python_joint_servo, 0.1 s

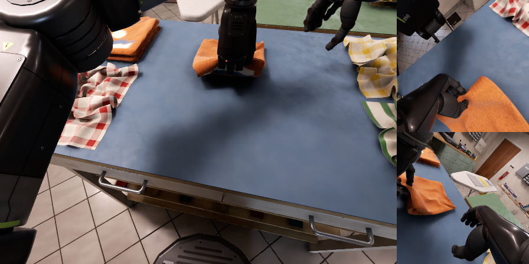R joints 123 45 -101 84 99 -55 10, 638 -202 988, 8 4 -100, 87 49 9, 59, tips 15 10 124, 21 84 125, 3 84 125, -13 85 122, -28 87 109. L joints 115 3 -92 55 109 -102 -126, 584 11 940, 48 0 -87, 87 1 48, 1, tips 16 -41 122, 21 -57 125, 4 -57 125, -13 -53 122, -28 -54 109. Torso joints 171. Base. Head 9 46. Camera 163 11 1238, 55 11 -83, 15 -99 -3
right.servo_j([2.153, 0.792, -1.764, 1.463, 1.720, -0.967, 0.172])
right.gripper.move(0.059)
right.move_thumb(0.015, 0.010, 0.124)
right.move_index(0.021, 0.084, 0.125)
right.move_middle(0.003, 0.084, 0.125)
right.move_ring(-0.013, 0.085, 0.122)
right.move_little(-0.028, 0.087, 0.109)
left.servo_j([2.007, 0.061, -1.612, 0.967, 1.908, -1.773, -2.199])
left.gripper.move(0.001)
left.move_thumb(0.016, -0.041, 0.122)
left.move_index(0.021, -0.057, 0.125)
left.move_middle(0.004, -0.057, 0.125)
left.move_ring(-0.013, -0.053, 0.122)
left.move_little(-0.028, -0.054, 0.109)
torso.move(0.171)
base.move(0.000, 0.000, 0.000)
head.move(0.151, 0.798)

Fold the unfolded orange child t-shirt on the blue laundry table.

right.servo_j([2.155, 0.792, -1.763, 1.464, 1.720, -0.968, 0.173])
right.move_middle(0.004, 0.084, 0.125)
left.servo_j([2.036, 0.054, -1.613, 0.949, 1.907, -1.781, -2.209])
left.move_thumb(0.017, -0.049, 0.119)
left.move_index(0.021, -0.050, 0.123)
left.move_middle(0.004, -0.056, 0.124)
head.move(0.148, 0.798)
